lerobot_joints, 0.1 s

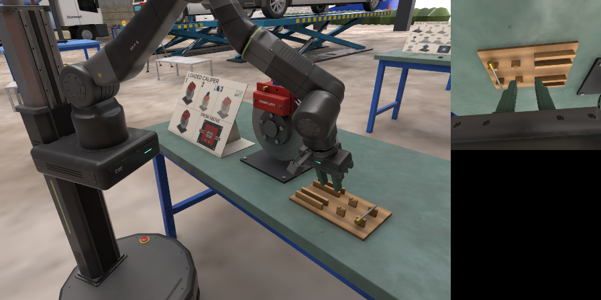R joints -5 64 59 30 47 -77, 727 83 115, 19 38 -90, -90 45 0, 29. Torso joints 491. Camera 756 -570 515, -39 81 -44, 91 42 -4
{"j1.pos": -5.0, "j2.pos": 64.0, "j3.pos": 59.3, "j4.pos": 30.0, "j5.pos": 47.0, "j6.pos": -77.4, "grip.pos": 26, "t1.pos": 491.0}

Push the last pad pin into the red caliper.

{"j1.pos": -2.8, "j2.pos": 70.2, "j3.pos": 49.3, "j4.pos": 28.7, "j5.pos": 50.8, "j6.pos": -77.1, "grip.pos": 26, "t1.pos": 491.0}
